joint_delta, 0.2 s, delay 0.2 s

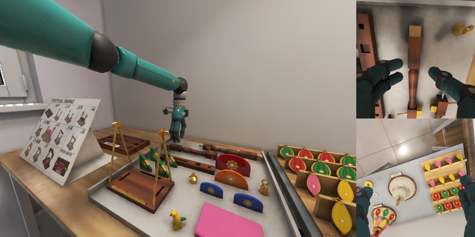R joints 114 63 -77 67 -73 107 121, 538 -283 382, 0 0 -100, 0 100 0, 126, tips 0 -75 146, 12 74 147, -12 74 147. L joints 86 62 -87 57 -78 76 26, 576 414 85, -1 0 -100, 97 26 -1, 38, tips 0 28 145, 12 -27 146, -12 -27 146. Torso joints 475. Base. Head 42 11. Camera 177 62 283, 73 66 -20, 67 -74 0

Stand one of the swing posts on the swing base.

R500500500499500500499500 L470499501504497467496501t500500500i500500500m500500500 B500500500 E499500
